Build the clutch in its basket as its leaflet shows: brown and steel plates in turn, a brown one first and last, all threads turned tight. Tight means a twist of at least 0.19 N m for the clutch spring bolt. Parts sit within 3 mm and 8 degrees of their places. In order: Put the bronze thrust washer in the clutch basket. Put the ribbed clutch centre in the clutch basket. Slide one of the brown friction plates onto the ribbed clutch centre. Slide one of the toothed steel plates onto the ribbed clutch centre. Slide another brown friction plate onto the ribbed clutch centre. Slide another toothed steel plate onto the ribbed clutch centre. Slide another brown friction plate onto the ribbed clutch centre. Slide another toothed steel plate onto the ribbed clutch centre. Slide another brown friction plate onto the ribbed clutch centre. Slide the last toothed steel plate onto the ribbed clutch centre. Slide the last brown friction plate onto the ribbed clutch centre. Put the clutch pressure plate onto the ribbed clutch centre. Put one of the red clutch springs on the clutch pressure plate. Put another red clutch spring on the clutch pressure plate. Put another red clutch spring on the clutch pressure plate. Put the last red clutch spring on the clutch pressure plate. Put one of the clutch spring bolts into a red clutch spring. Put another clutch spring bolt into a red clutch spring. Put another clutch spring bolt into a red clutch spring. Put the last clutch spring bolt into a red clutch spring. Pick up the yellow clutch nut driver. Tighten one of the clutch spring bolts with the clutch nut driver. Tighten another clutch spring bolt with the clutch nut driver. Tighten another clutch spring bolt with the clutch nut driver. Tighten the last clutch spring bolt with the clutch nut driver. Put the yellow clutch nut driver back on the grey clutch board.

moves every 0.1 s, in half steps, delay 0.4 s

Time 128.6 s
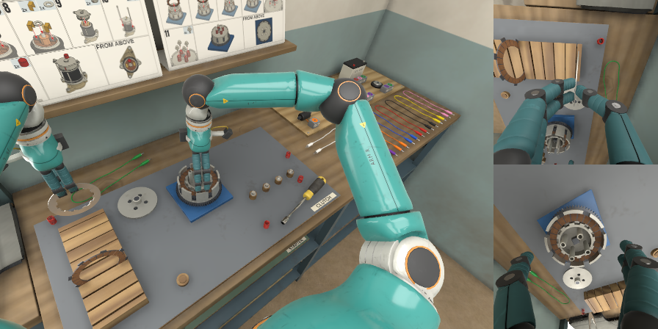C546 R476636376494600500527502404126t500425645i512574647m488574647e553573369 L409624346500600501440499580000t500507645i512493647m488492646e420584273

L541496501526544496500
L541494501526544496500
R500500500499500502500 L539496502526546496500
R495492496497496507500 L539496502527546495500
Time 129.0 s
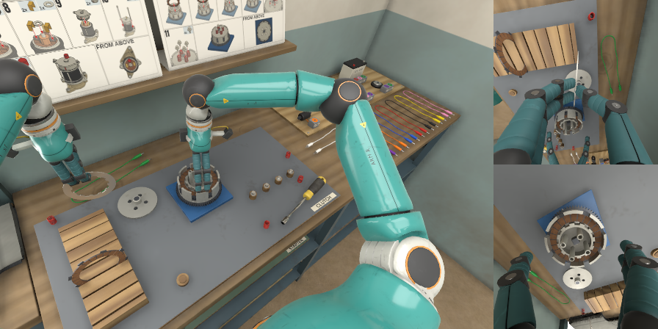C546 R476636376494600500527502404126t500425645i512574647m488574647e553573369 L418618349503599514459489591000t500507645i512493647m488492646e419581270

R492482490492492514500 L540496503527544495500
R488470483486486526500 L540494503526544496500
R482460477480480535500 L540496503526544496500
R481456474477476540500 L540496503526544496500
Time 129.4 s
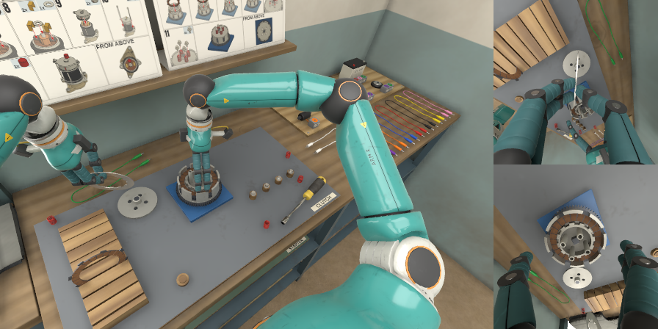C546 R475636376493600500527502404126t500425645i512574647m488574647e554573369 L427617350513594530491471595000t500507645i512493647m488492646e414583261

R477456472477476540500 L540496503527546495500
R477456474477476540500 L540496505527546495500
R477456474477476540500 L538498504526544496500
R477464474481480537500 L540498505526544496500
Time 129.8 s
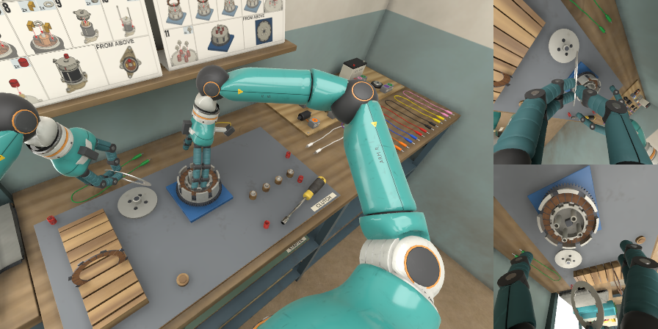C546 R472629372473595486539497408126t500425645i512574647m488574647e561574372 L437616351528587541521453586000t500507645i512493647m488492646e410588256

R477476474483484532500 L538496504526542496500
R474500475489490519500 L529496504519532498500
R472518479494494508500 L519498502512522499500
R478522481 L509500500507512499500
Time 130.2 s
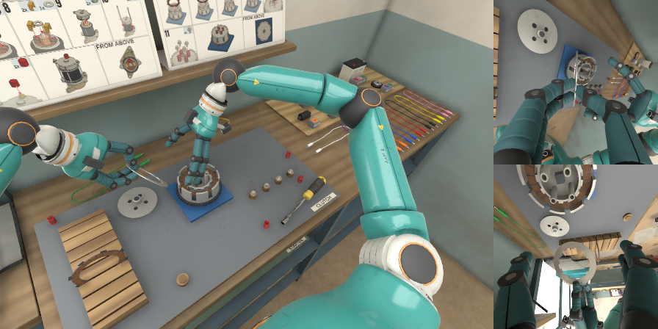C546 R466619365451580465556497417126t500425645i512574647m488574647e568581375 L446615352545577545545437563000t500507645i512493647m488492646e408594255

R487518490499500502500e489500500
R494510495
hold
hold
